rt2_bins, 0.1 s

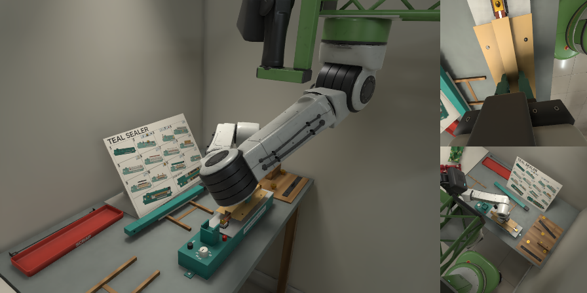R 580 -4 95, 0 0 -100, -100 0 0, 23. Base. Camera 208 762 617, 49 -79 -37, -84 -54 3

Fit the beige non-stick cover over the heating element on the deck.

0 128 128 126 127 129 126 254 128 128 128
